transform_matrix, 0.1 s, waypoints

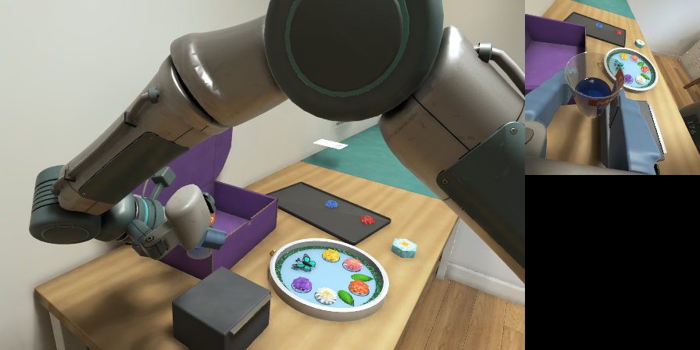R 604 -9 959, -11 -86 -50, -99 12 1, 53. Base. Camera 204 350 1292, 60 -71 -37, -75 -66 5
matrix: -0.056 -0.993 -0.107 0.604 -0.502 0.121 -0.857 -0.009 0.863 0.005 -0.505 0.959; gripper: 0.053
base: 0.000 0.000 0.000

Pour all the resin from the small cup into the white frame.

matrix: -0.088 -0.984 -0.157 0.549 -0.511 0.180 -0.840 -0.082 0.855 0.006 -0.519 0.953; gripper: 0.050
